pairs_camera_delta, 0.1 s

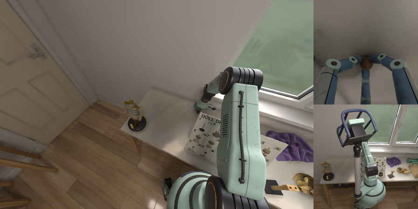R 360 57 923, 0 62 79, -95 25 -20, 23, tips 0 -18 146, 17 10 146, -18 10 146. Base. Camera 790, 0 -61 -79

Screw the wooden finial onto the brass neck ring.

position x=+0 y=-2 z=-2 grip=-15 thumb thumb_x=+0 thumb_y=+8 thumb_z=-3 index index_x=-9 index_y=-5 index_z=-4 middle middle_x=+9 middle_y=-5 middle_z=-4 | base forward=+0 left=+0 turn_left=+0.0
